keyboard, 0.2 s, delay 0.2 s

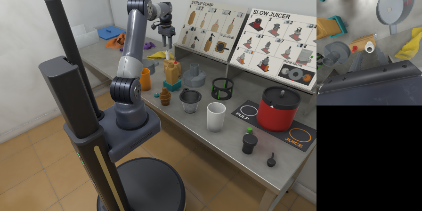R 13 527 1281, 0 100 -1, -64 1 77, 42. Base. Camera 727, -6 62 78, 100 9 0

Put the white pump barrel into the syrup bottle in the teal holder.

> a1 f15
